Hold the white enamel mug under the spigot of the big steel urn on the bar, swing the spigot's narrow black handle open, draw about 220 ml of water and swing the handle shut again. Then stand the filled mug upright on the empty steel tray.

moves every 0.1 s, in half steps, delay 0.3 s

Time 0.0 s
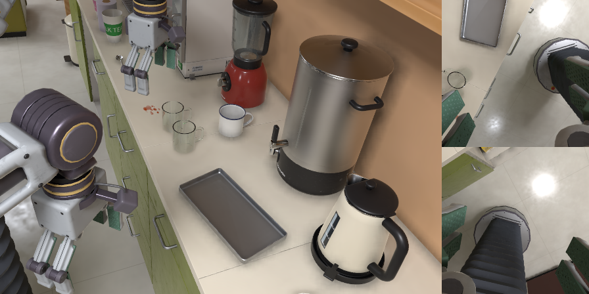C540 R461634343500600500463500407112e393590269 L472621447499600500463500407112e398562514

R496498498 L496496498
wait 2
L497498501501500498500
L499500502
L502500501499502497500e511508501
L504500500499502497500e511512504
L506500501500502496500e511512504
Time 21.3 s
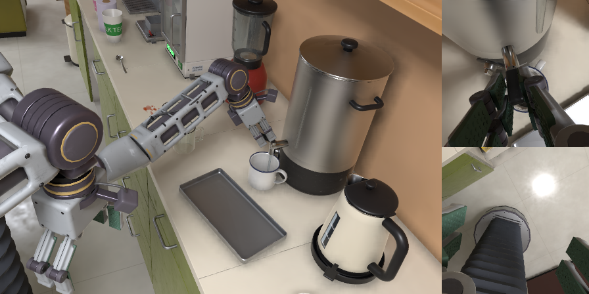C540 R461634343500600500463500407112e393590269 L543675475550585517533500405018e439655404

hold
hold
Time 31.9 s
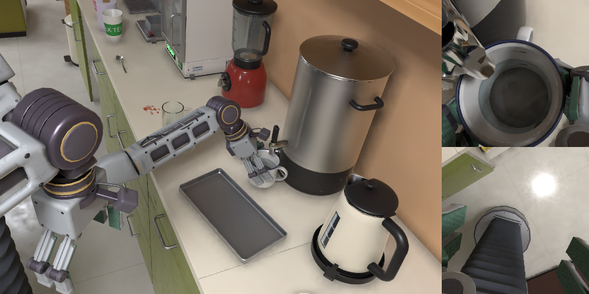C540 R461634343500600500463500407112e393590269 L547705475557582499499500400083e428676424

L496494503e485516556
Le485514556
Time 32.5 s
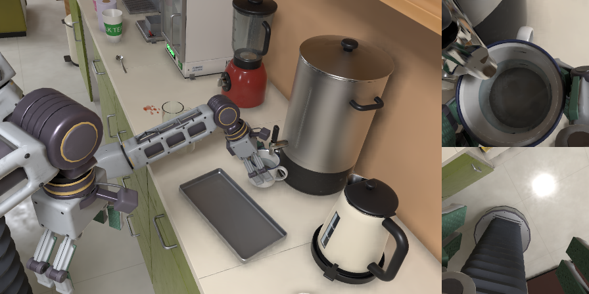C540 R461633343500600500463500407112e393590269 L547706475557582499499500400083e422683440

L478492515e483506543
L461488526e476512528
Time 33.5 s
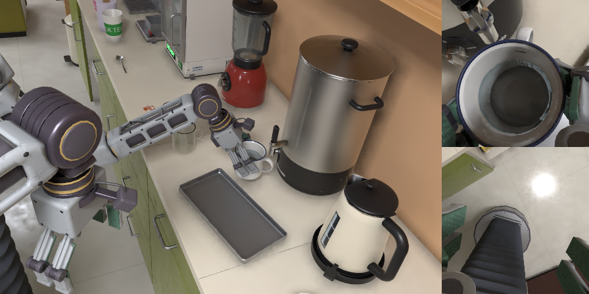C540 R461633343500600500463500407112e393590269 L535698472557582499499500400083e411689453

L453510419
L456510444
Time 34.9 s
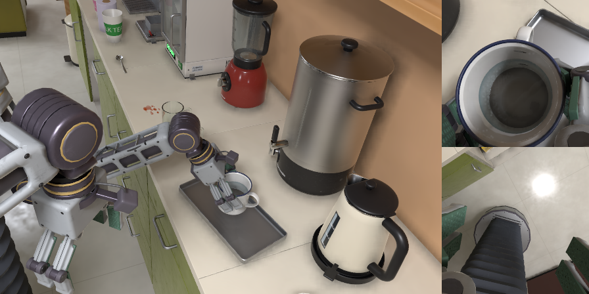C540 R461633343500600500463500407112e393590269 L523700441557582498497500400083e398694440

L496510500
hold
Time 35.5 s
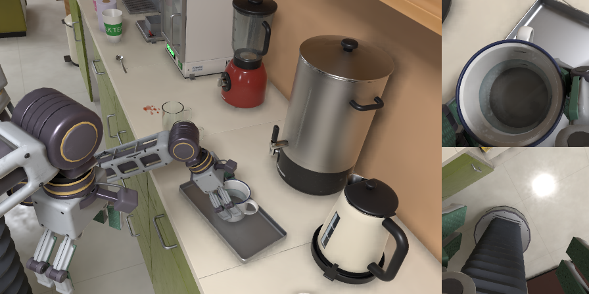C540 R461633343500600500463500407112e393590269 L523707441557582498497500400083e396694439

hold
hold
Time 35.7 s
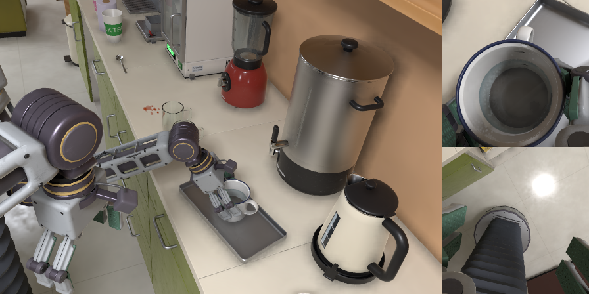C540 R461633343500600500463500407112e393590269 L523707441557582498497500400083e396694439

L498496499
L498486499
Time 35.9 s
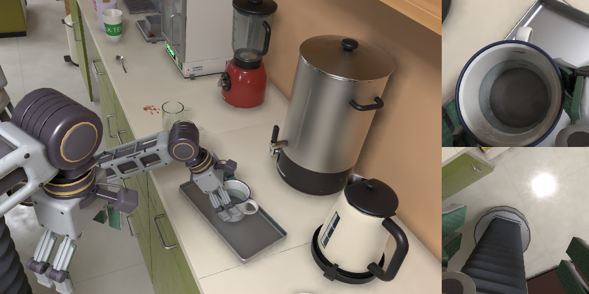C540 R461633343500600500463500407112e394590269 L523707441557582498497500400094e396694439

L498468499
L498442499501500503500
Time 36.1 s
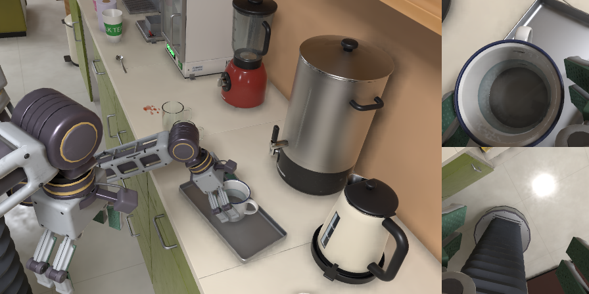C540 R461633343500600500463500407112e394590269 L523707441557582498497500400112e396694439

L498418499500500504500
L498400499499500511500
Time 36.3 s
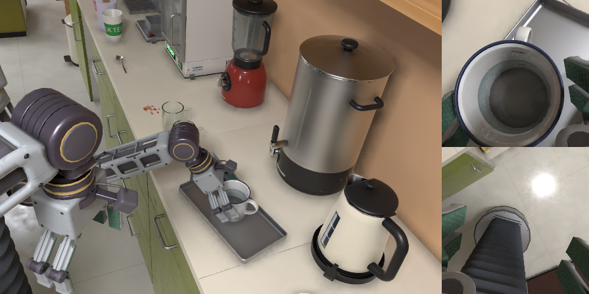C540 R461633343500600500463500407112e394590269 L523706441557582498497500400112e396694439

L496394500500500516500
L496394498501500523500
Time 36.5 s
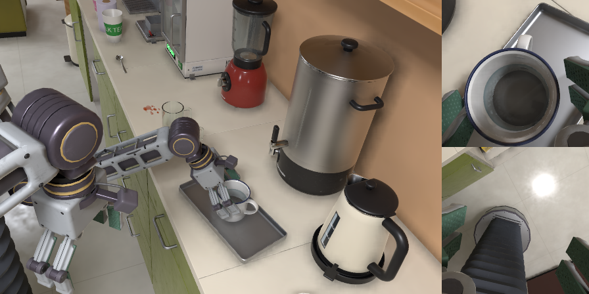C540 R461634343500600500463500407112e393590269 L523702441557582498497500400112e398694439

L496396498501500528500
L498416499501500523500
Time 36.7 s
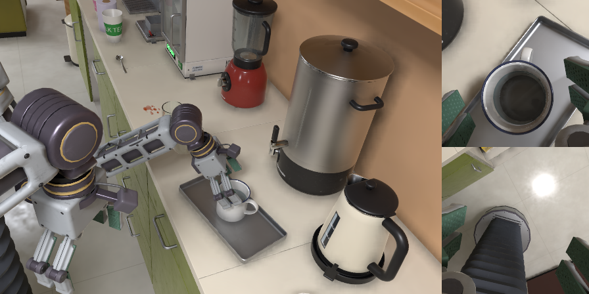C540 R461633343500600500463500407112e393590269 L523692441554584498497500400112e404692439

L496448500501502514500
L497470501500500509500e531478476
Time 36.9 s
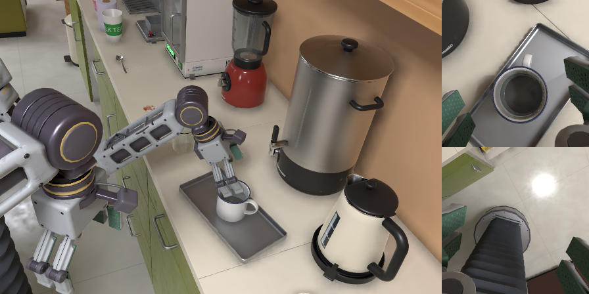C540 R461633343500600500463500407112e393590269 L523684441550587499497500400112e413688439

L499474502e527472426
L497480496499500506500e523464387
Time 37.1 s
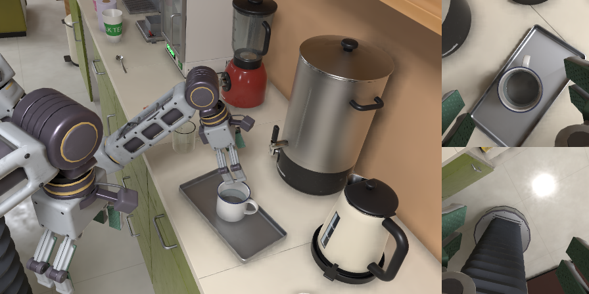C540 R461634343500600500463500407112e393590269 L523672441540592499497500400112e422683439

L493490492e514470412
Le506486464
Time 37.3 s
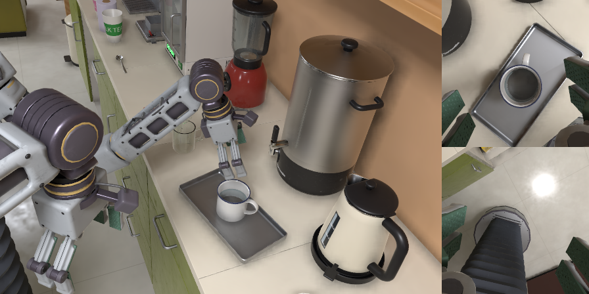C540 R461634343500600500463500407112e393590269 L523669442537593499497500400112e425681438

L496496500502500501500
hold
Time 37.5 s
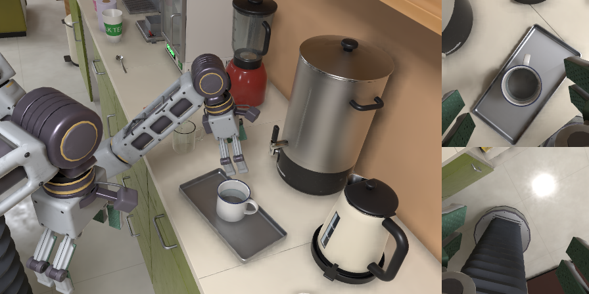C540 R461633343500600500463500407112e393590269 L523667442536593498497499400112e427678427

hold
L498498499
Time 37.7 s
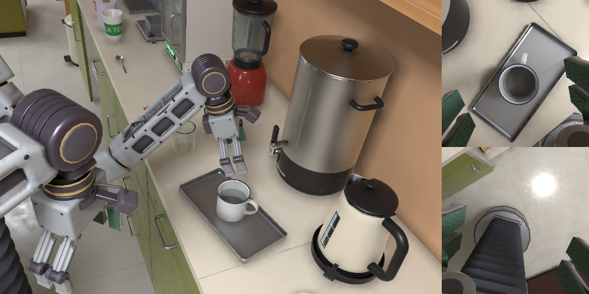C540 R461634342500600500463500407112e393590269 L523667441534594498497499400112e427676422

hold
hold
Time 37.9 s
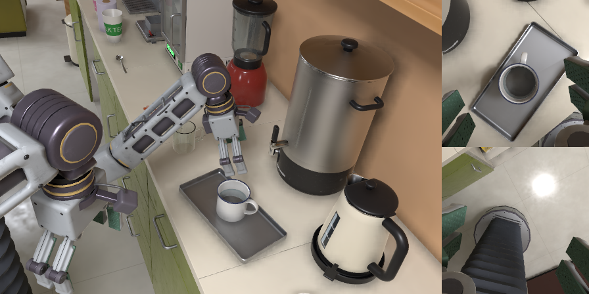C540 R461633343500600500463500407112e393590269 L523667441534594499497500400112e428676422

L499498497
hold
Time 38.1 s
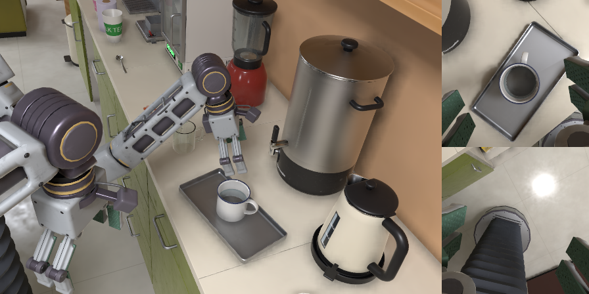C540 R461633343500600500463500407112e393590269 L523667442534594499497500400112e428676422

hold
hold
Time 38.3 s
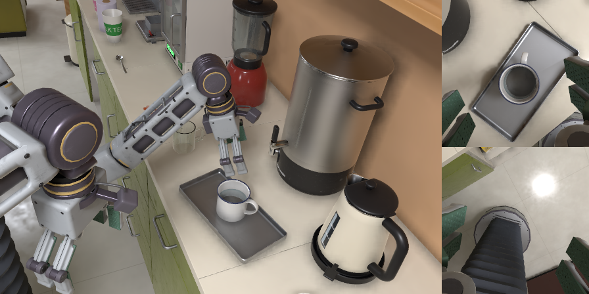C540 R461633343500600500463500407112e393590269 L523667441534594499497500400112e428676422

L496496498
hold
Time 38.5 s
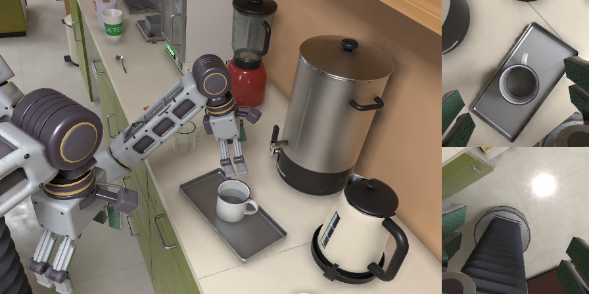C540 R461633343500600500463500407112e393590269 L523668441534594499497500400112e428676422

hold
hold
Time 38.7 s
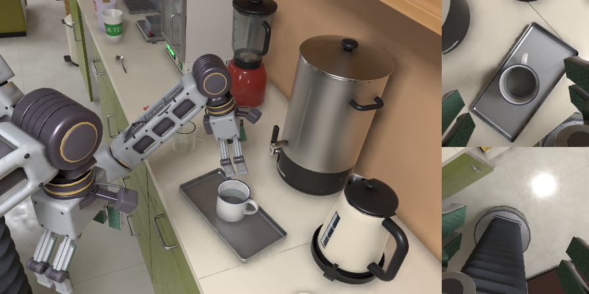C540 R461633343500600500463500407112e393590269 L523668441534594499497500400112e428676422

hold
hold
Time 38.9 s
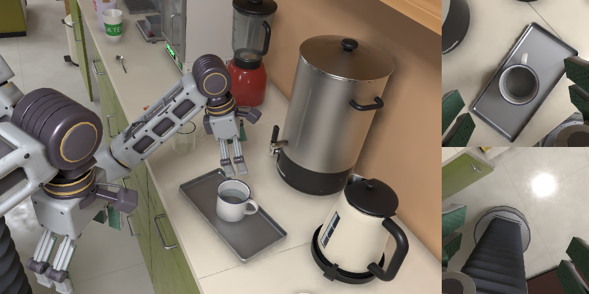C540 R461633343500600500463500407112e393590269 L523668441534594499497500400112e428676422

hold
hold
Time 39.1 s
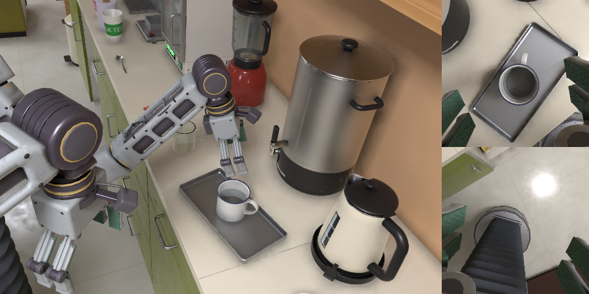C540 R461633343500600500463500407112e393590269 L523668441534594499497500400112e428676422

hold
hold
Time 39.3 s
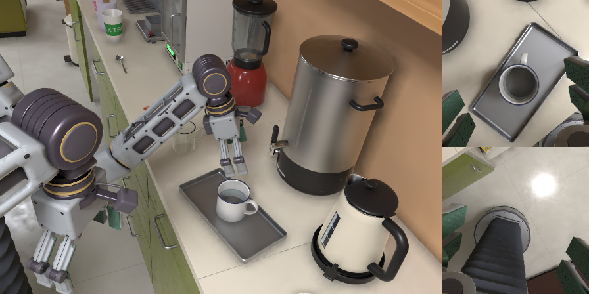C540 R461633343500600500463500407112e393590269 L523668441534594499497500400112e427676422

hold
hold
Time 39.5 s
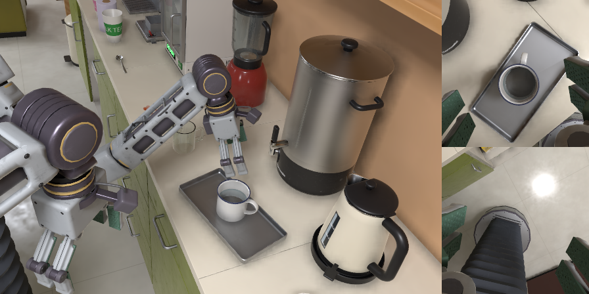C540 R461633343500600500463500407112e393590269 L523668441534594499497500400112e427676422

hold
hold
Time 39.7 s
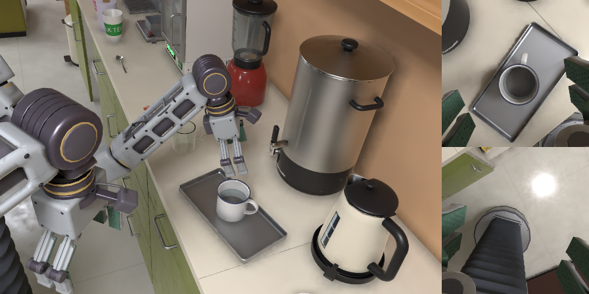C540 R461633343500600500463500407112e393590269 L523668441534594499497500400112e427676422

hold
hold
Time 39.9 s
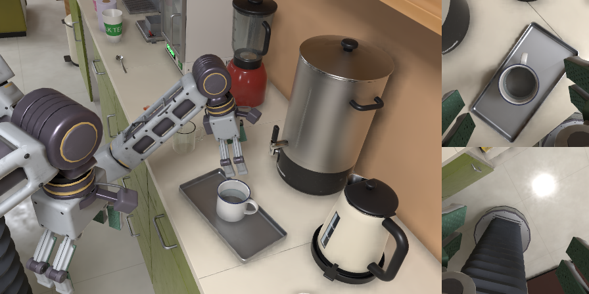C540 R461633343500600500463500407112e393590269 L523668441534594499497500400112e427676422

done
